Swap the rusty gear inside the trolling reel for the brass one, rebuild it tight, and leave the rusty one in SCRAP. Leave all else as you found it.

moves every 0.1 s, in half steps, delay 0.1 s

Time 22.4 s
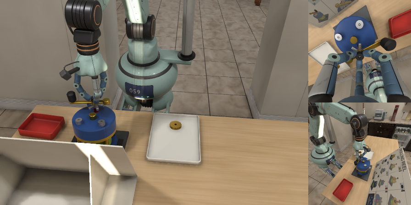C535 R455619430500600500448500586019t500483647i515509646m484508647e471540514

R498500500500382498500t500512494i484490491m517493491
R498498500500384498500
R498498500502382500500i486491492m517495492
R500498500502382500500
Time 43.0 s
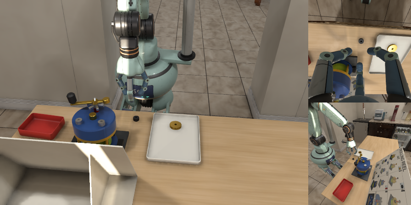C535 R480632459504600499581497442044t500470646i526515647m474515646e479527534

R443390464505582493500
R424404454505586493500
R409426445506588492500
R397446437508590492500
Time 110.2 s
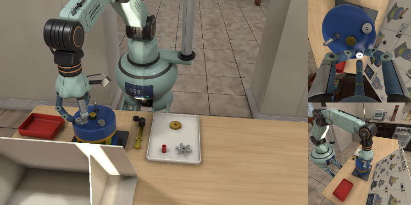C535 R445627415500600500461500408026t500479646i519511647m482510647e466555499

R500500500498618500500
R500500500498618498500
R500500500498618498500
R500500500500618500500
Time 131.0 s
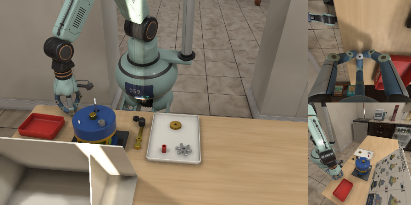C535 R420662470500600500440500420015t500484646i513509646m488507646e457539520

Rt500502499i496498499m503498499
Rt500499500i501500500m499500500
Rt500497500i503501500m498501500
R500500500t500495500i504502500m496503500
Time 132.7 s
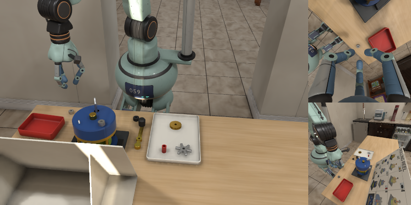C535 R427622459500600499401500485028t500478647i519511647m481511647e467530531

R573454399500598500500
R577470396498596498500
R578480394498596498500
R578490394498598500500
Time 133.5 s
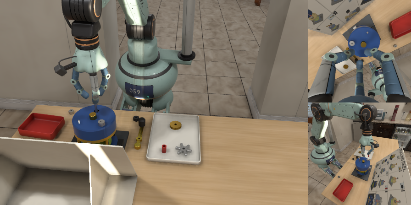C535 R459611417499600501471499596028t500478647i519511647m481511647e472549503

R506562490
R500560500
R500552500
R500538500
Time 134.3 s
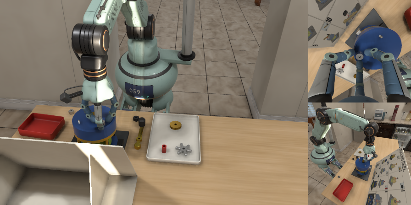C535 R462629413500600500487500599028t500478647i519511647m481511647e472554498

Rt500506500i495497500m504497500
hold
Rt500506500m505497500
R500500500t500506500i495497500m505498500
Rt500501500i495497500m501500500
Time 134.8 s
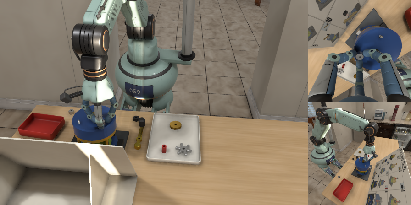C535 R462629413500600500487500599019t500483647i515509647m484509647e472554499

Rt500504498i496498498m504498498
Rt500509495i490494494m511493494
Rt500515492i484491489m518490489
R500500500500498500500t500512494i487493492m514491492
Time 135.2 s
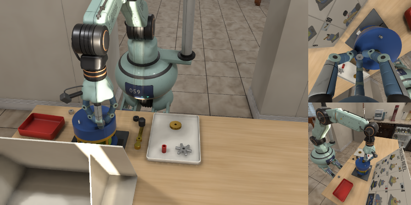C535 R462629413500600500487500599016t500484647i513508647m486508647e472554499

R500498500500482500500
R502498500500464500500
R502498500500440500500i488492493
R500498502500420500500
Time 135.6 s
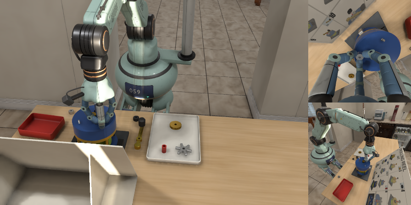C535 R462629413500600500469500595015t500485646i513509646m486508646e472554498

R500498502500402500500t500512494i487490492m515491491
R500498500502390500500t500513494i486490491m516491491
R500498500502384500500t500515493i484489490m518490490
R500498500500380500500t500516492i483489489m519489488
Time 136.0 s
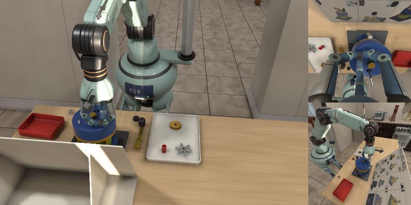C535 R462629413500600500412500547015t500485646i513508646m486508646e472554498

R500498502500382500500
R500498502502382500500t500515492m519488488
R500498500502384500500
R498498500500384500500
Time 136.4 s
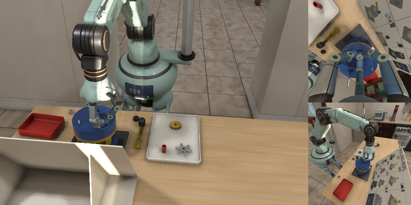C535 R462629413500600500408500461015t500485646i513507646m486508646e473554499

R498498500500380500500
R498498500502382500500
R498498500502384500500
R500498500500384500500
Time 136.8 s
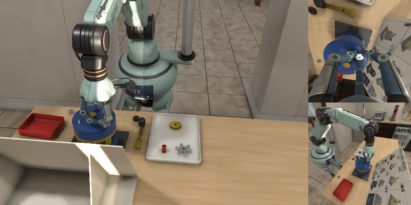C535 R462629413500600500472500404015t500485647i513507646m486508646e472554499

R500498500500382500500
R500498500500380502500
R500500498500382502500
R500498498502382500500
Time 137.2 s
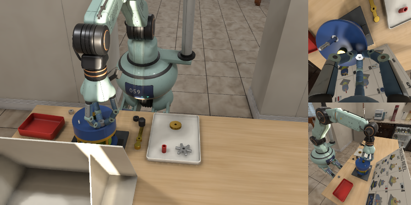C535 R462629414500600500557500418015t500485647i513507646m486508646e473553499

R500498498502382500500
R500500498502382500500
R500498500500384500500m517488489
R500498498500382500500
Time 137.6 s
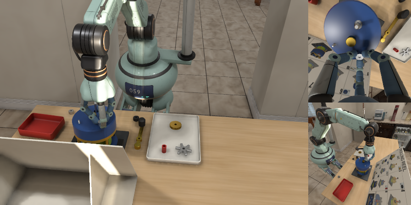C535 R462629413500600500600500493014t500485647i513507646m487508646e472554499

R500500498502384500500
R500500500502384500500
R500498500500384500500
R502498500500390500500
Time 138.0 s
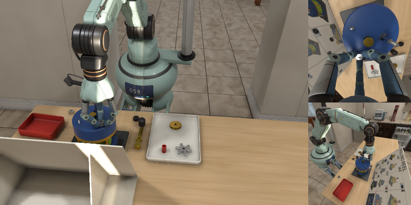C535 R462629413500600500568500573014t500485646i513507646m486508646e472554499

R502500500500432500500
R500500500500474500500
hold
Rm517487488
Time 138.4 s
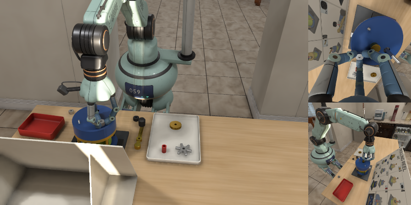C535 R462629413500600500533500594014t500485646i513507646m486508646e472553499

R502498500500504500500t500512495i487492493m513490492
R502496500500518500500t500504498i495497498m505496498
R502494500500536500500t500499500i501501500m499501500
R500492500500560500500t500497500i502502500m497501500
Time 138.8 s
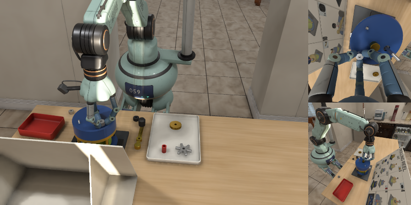C535 R462629413500600500542500591016t500484647i514507647m486509647e473553499

R500490500500580500500t500496499i502502499m496502499
R500494500498598500500
R500498500498610500500t500498500i502501500m498501500
R500500500500618500500i502501500
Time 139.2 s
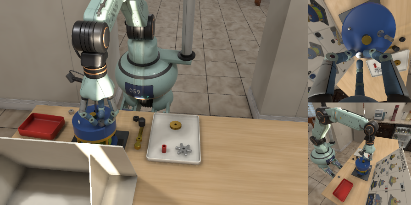C535 R462627413500600499588500548023t500480646i516509646m483510646e473553499

R500500500500620500500
R500502498498618500500i501501500
R500500500498618500500
R500500500500618500500
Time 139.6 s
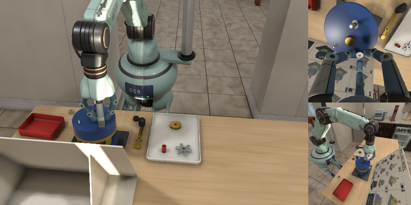C535 R462627413500600500592500460025t500479647i518510646m482511646e473553499

R500500500500618500500
R500500500498618500500
R500500500498618500500
R500500500498618498500
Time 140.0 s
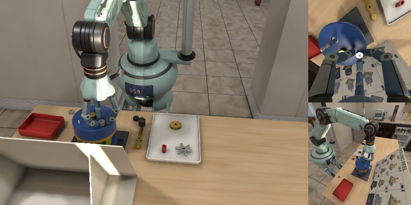C535 R462627413499600500527500404025t500479647i518510646m482511646e473553499

R500500500498620498500
R500500500498618500500
R500500500500618500500
R500500500500618500500
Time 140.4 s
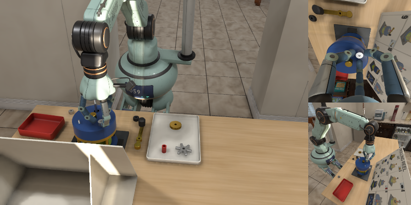C535 R462627413500600500441500419025t500479647i518510646m482511646e473553499

R500500500498618500500
R500500500498618500500
R500500500498618500500
R500500500498618500500
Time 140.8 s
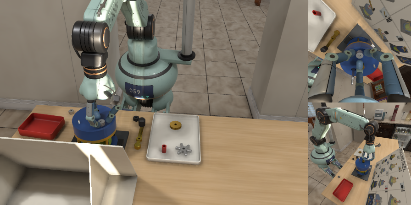C535 R462627413500600500400500495025t500479647i518510646m482510646e473553499

R500500500498618500500
R500500500498618500500
R500502500498618500500
R500504500500618500500
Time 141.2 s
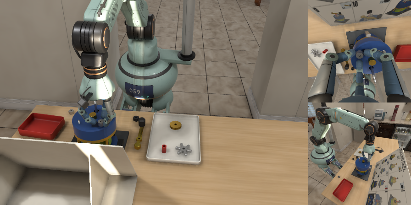C535 R462627413500600500426500567025t500479647i518510646m482510646e473553499

R500506500500612500500
R500506500498570500500
R500502500498524500500
hold
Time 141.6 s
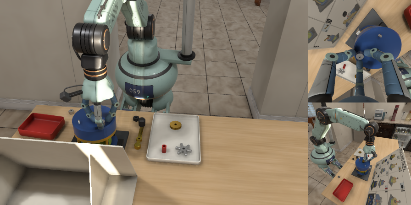C535 R462628413500600500492500600025t500479647i518510646m482511646e473553499

hold
R500502500502482500500t500505500i496498500m504498500
R500504500502462500500
R500502500500440500500t500505500m504498500
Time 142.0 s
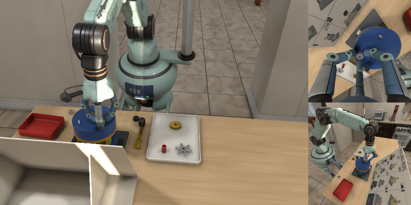C535 R462629413500600500483500599022t500482647i517509646m483510646e473554499

R500500500500420500500t500503500i496498500m504498500
R500500500502402500500t500502499i498499499m502499499
R500502500502390500500t500506496i493495496m507496496
R500500500500384500500t500510495i489492493m512494493
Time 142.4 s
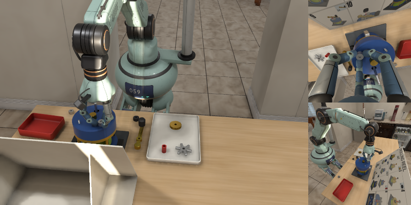C535 R462629413500600500427500568017t500484647i514509647m485508647e473554498

R500500500500380500500t500511495i488492493m514494493
R500500500502382500500
R500498500502380500500m514495493
R498498500502380500500
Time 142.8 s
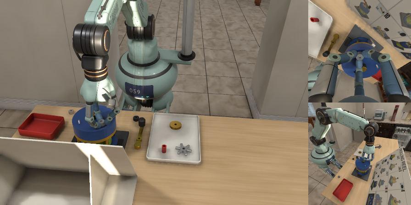C535 R462629413500600500401500486015t500485646i513508646m485507646e473554499

R498498500502380500500
R500500500502382500500
R500500498500382500500
R500498498500380500500
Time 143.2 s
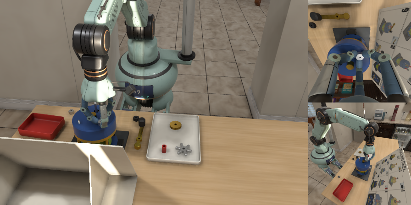C535 R462629413500600500450500414015t500485646i513508646m485507646e473554499

R500498498502382500500
R500500498502384500500
R500500498500382500500
R500498498500380500500
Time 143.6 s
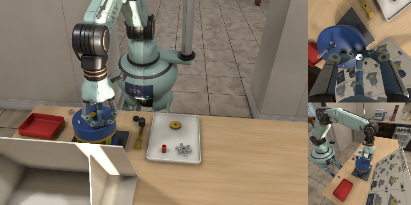C535 R462629414500600500536500407015t500485646i514507646m486507646e472554499

R502500498502382500500m514496493
R502500498502382500500
R502500500500382500500
R502500500500380500500
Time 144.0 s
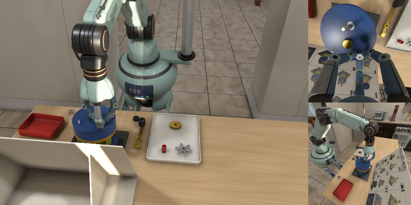C535 R462629413500600500595500470015t500485646i514507646m486508646e472554498

R502500500500382500500
R502500500502382500500
R502500500502382500500
R502500500500380500500
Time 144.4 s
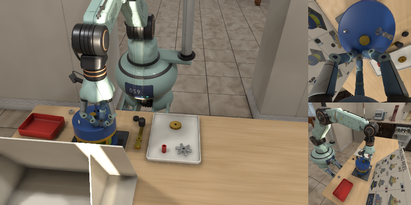C535 R462629413500600500583500556015t500485646i514507646m486508646e472554499

R502500500500392500500
R500500502500432500500
R500500502500476500500
hold
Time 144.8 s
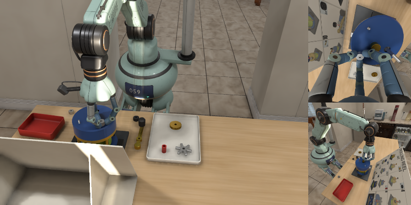C535 R462629413500600500533500594015t500485646i514507646m486508646e472553499

hold
R500496500500518500500t500507496i490495495m510497495
R500494502500538500500t500503499i497498499m503499499
R500492502500562500500t500499500i501501500m499500500
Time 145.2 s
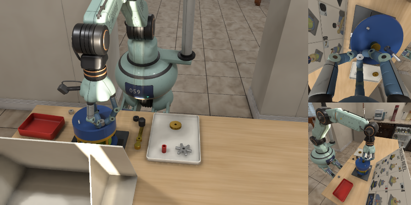C535 R462629413500600500541500591015t500485646i515507646m487509646e472553499

R500488502500582500500t500497500i502502500m497501500
R500492500498598500500t500497500m497501500
R500498500498610500500
R500500500500616500500t500498500i501501500
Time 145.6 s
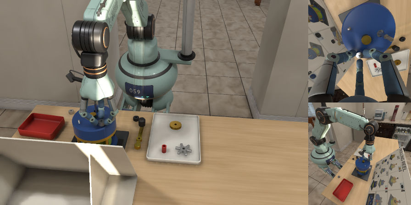C535 R462627413500600499588500547021t500482647i517508646m484510646e473553499

R500500500500618500500t500498500i501501500
R500500500498620500500m499501501
R500500500498618500500i501501501
R500500500500618500500
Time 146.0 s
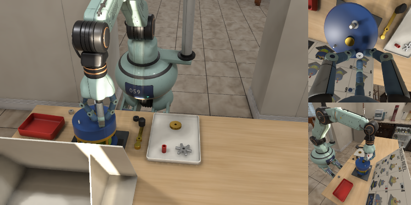C535 R462627413500600500592500461024t500480647i518509646m483510646e473553499

R500502500500618500500i500501500m499500500
R500500500498618500500
R500500500498618500500
R500500500498618498500
